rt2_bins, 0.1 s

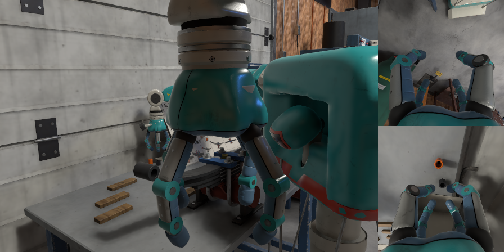R 430 -603 80, 0 -1 -100, 7 -100 1, 34, tips 0 -24 123, 24 0 123, 0 24 123, -23 0 123. L 375 368 260, -1 -1 -100, -78 -63 1, 77, tips 0 45 123, 45 0 123, 0 -45 123, -45 0 123. Base. Camera 424 608 381, -11 -98 -17, -99 11 -3

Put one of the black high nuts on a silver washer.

0 128 126 119 128 128 128 186 128 128 128 128 128 128 128 128 128 128 128 128 128 128 128 128 128 128 100 128 128 128 128 128 128 128 128 128 128 128 128 128 128 128
